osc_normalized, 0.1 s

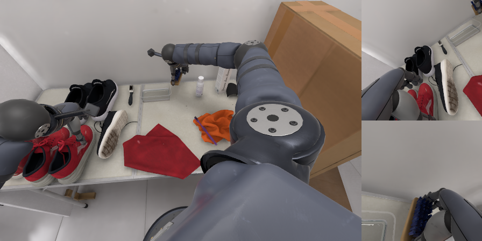R 567 -578 103, 1 -1 -100, 34 -94 1, 95, tips 14 -8 124, 21 102 125, 3 102 125, -12 96 122, -28 96 106. L 510 -67 228, 8 3 -100, -85 52 -6, 79, tips 15 -3 126, 21 -96 127, 4 -99 125, -12 -97 122, -28 -98 105. Camera 98 -57 629, 39 -46 -80, -76 -65 0

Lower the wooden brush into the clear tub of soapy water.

[0.008, 0.024, 0.004, 0.003, 0.009, 0.094, -0.67, 0.000, 0.000, 0.000, 0.000, 0.000, 0.000, 0.000, 0.000, 0.000, 0.000, 0.000, 0.000, 0.000, 0.000, 0.000, -0.076, -0.034, -0.023, 0.012, -0.016, -0.114, -0.69, 0.001, -0.011, -0.003, 0.000, 0.000, 0.000, 0.000, 0.016, -0.001, 0.000, 0.007, 0.000, 0.003, -0.006, -0.002]
